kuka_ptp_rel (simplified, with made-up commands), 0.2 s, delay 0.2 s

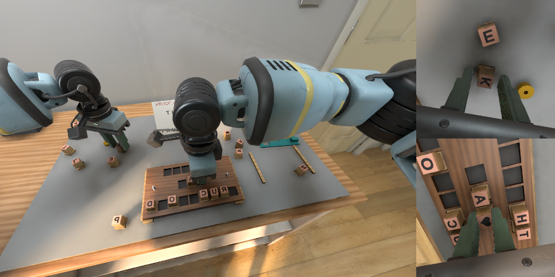R joints 130 12 -92 106 97 -87 -7, 415 18 876, 0 0 -100, 98 19 0, 17. L joints 128 51 -95 101 -87 89 -143, 530 279 862, -1 0 -100, 22 98 0, 34. Torso joints 322. Base. Head 0 47. Camera 220 0 1222, 68 0 -73, 0 -100 0

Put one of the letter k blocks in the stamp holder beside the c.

R: PTP_REL {A1 -0.41, A2 -0.04, A3 -0.32, A4 -0.01, A5 -0.49, A6 0.27, A7 0.02}
R: GRIP(0.0)
L: PTP_REL {A1 -0.08, A2 0.02, A3 -0.03, A4 -0.06, A5 -0.05, A6 -0.07, A7 -0.09}
L: GRIP(0.0)
